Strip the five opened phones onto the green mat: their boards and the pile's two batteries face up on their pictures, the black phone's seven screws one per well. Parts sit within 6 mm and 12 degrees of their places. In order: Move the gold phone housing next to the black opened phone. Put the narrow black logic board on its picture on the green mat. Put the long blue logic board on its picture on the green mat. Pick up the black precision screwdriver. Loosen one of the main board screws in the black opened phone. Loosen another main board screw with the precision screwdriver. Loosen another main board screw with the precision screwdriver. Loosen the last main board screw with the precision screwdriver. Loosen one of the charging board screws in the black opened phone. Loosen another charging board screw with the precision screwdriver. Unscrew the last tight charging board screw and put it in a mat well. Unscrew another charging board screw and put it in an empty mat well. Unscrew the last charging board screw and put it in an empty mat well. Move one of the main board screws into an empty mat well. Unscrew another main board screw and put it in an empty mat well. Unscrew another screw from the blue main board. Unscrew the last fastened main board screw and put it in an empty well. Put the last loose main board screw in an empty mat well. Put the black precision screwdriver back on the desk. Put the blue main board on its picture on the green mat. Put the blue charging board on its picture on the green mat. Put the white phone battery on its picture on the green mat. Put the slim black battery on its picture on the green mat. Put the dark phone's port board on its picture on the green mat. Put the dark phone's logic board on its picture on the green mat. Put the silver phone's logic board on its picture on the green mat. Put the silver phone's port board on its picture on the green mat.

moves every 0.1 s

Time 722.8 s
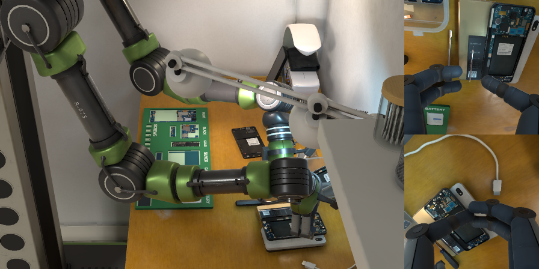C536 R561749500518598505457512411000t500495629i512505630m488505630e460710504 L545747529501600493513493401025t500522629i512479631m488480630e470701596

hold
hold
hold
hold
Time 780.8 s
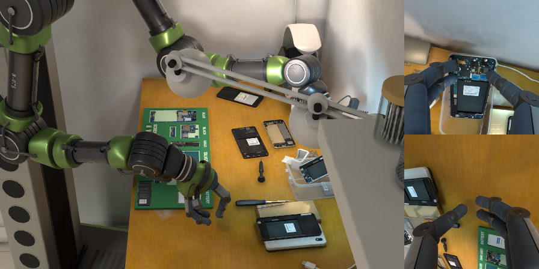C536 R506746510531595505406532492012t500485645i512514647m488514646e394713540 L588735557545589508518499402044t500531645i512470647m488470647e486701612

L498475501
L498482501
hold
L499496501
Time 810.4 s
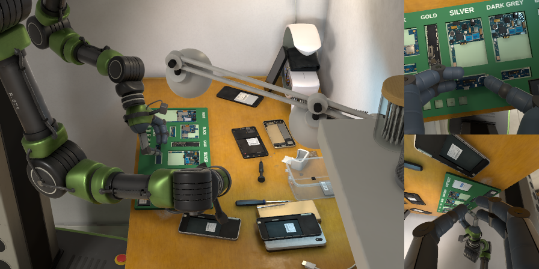C536 R497733513475575561414511451012t500485646i512514647m488514647e422713511 L473755584546588496479506402032t500525629i512482628m488472631e388704663

hold
hold
hold
Lt500493498m500513494
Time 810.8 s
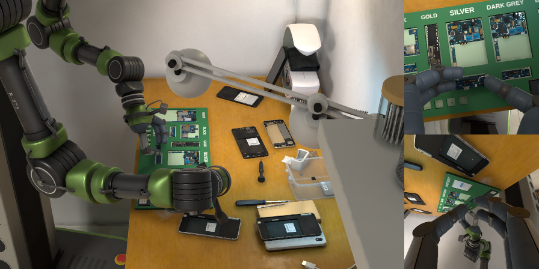C536 R497733513475575561414511451012t500485646i512514647m488514647e422713511 L473755584547588496480506402032t500526629i512482628m488472631e388704664

L499500499
hold
hold
hold
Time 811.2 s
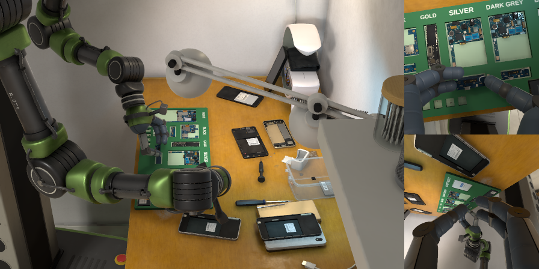C536 R497733513475575561414511451012t500485646i512514647m488514647e422713511 L473756584547588496480506402032t500526630i512482628m488473630e389705664

L499506501499501500500
L500512502499501501500
L500515503499501501500
L500513502
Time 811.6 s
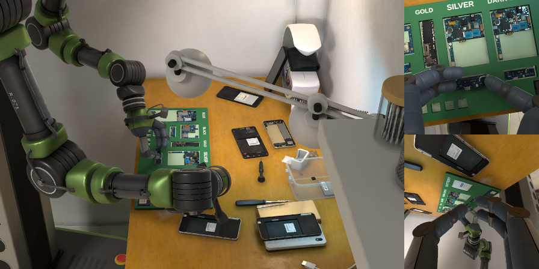C536 R497733513475575561414511451012t500485646i512514647m488514647e422713511 L473759585546589495478505402032t500526630i512482628m488473630e388705663

L500510502
L499507501499500500500
L499504500
hold
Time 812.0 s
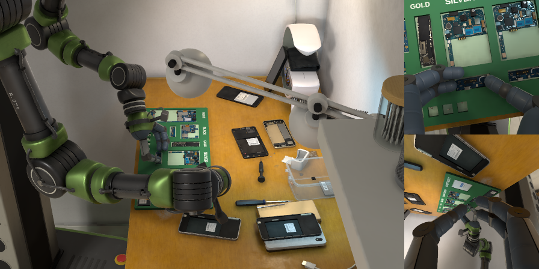C536 R497733513475575561414511451012t500485646i512514647m488514647e422713511 L473762585546589494478504402032t500526630i512482628m488473630e387704662

hold
hold
hold
hold
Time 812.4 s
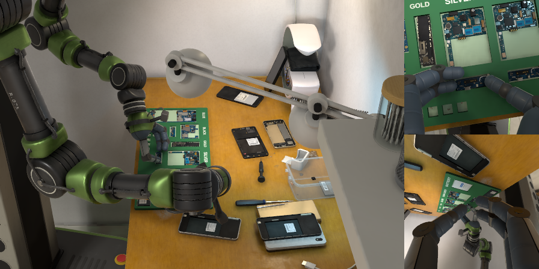C536 R497733513475575561414511451012t500485646i512514647m488514647e422713511 L473762585546589494478504402032t500527630i512482628m488473630e387704662

Lt500494497m500508497
Lt500498499m500502499
Lt500501500i500499500m500499500
Lt500503500i500497500m500498500
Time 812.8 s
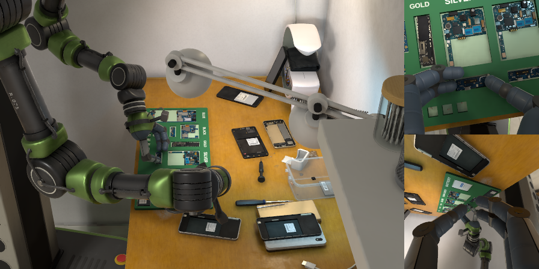C536 R497733513475575561414511451012t500485646i512514647m488514647e422713511 L473762585546589494478504402033t500527630i512481628m488473630e387705662

Lm500497500
hold
L499499501
L499496501m500498501
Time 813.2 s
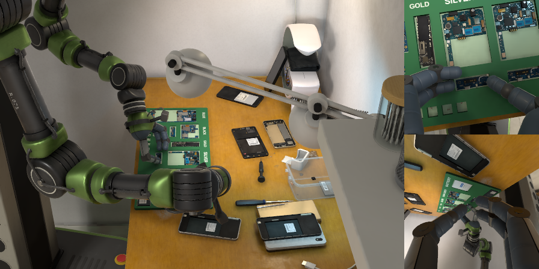C536 R497733513475575561414511451012t500485646i512514647m488514647e422713511 L473762585546589494478504402038t500530630i512479628m488470630e387704662

L499491501
L499482500i500496501m500501501
L499476500t500499500i500495502m500503500
L499480500t500499499i500495502
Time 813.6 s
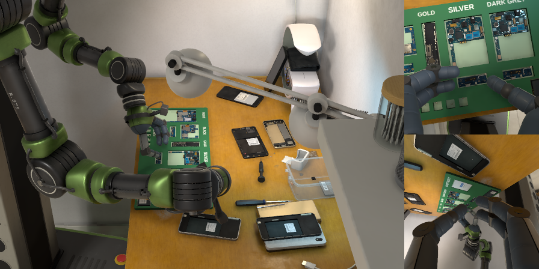C536 R497733513475575561414511451012t500485646i512514647m488514647e422713511 L473756585546589494478504402039t500529630i512475629m488471631e387704663

hold
Li500498501
hold
hold
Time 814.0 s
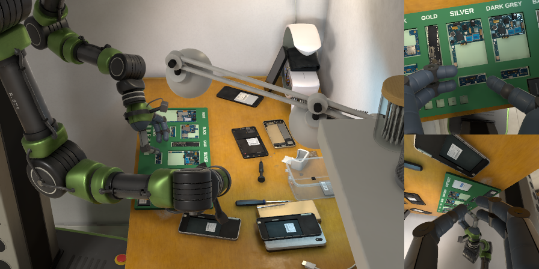C536 R497733513475575561414511451012t500485646i512514647m488514647e422713511 L473754585546589494478504402039t500528629i512473631m488472631e387704663

Rt500495500i500505500m500505500 L505486501504504499500t500505501i500494501m500495501
R499498500t500487500i500513500m500513500 L510472502508507498500t500514512i500486512m500487512
R499497500t500479500i500521500m500521500 L518454503512511496500t500517515i500483515m500483515
Rt500475500i500525500m500526500 L521447505514513494500t500524512i500480511m500480511
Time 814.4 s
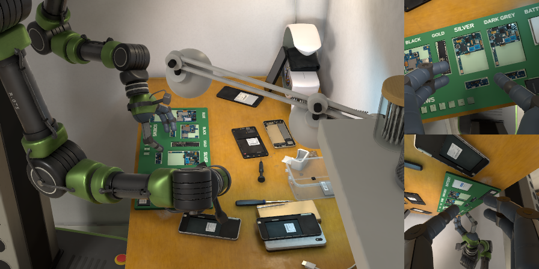C536 R497732513475575561414511451044t500469646i512530647m488529647e422713511 L477745585548588498470514406071t500544642i512457643m488456643e389707659

R499497500t500478500i500522500m500523500 L519449505513512494500i500485505m500485505
L514460504511510495500t500511502i500488502m500488502
R499498501 L508476503507506497500
Lm500497500
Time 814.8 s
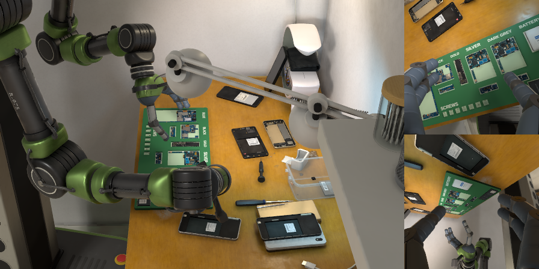C536 R497732513475575561414511451079t500451646i512547647m488548647e422713511 L482732587553585502461526412100t500559646i512443647m488442647e397711652

hold
hold
hold
hold
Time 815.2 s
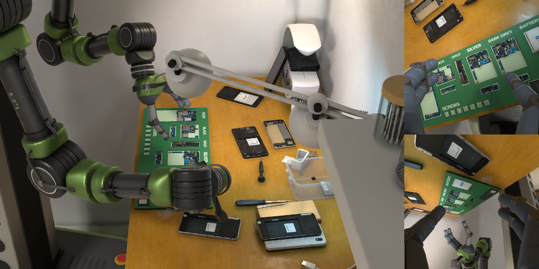C536 R497732513475575561414511451080t500451646i512547647m488548647e422713511 L482732587553585502461527412100t500559646i512442647m488442646e397711651

hold
hold
hold
hold
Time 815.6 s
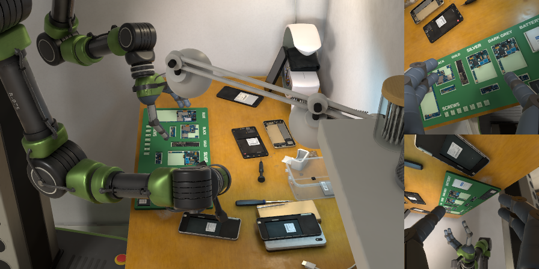C536 R497732513475575561414511451080t500451646i512547647m488548647e422713511 L482732587553585503461527412100t500559646i512442647m488442646e397711651

hold
hold
hold
hold
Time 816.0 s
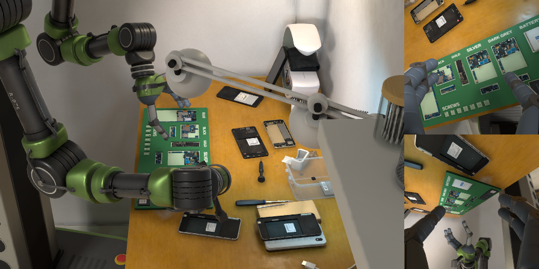C536 R497732513475575561414511451080t500451646i512547647m488548647e422713511 L482732587553585503461527412100t500559646i512442647m488442646e397711651

hold
hold
hold
hold
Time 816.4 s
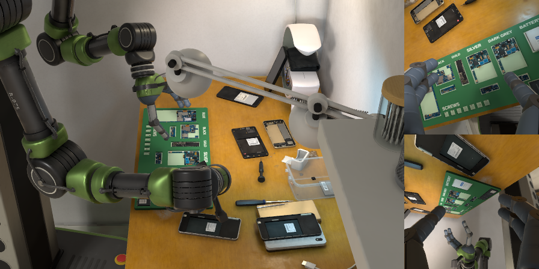C536 R497732513475575561414511451080t500451646i512547647m488548647e422713511 L482732587553585503461527412100t500559646i512442647m488442646e397711651

done
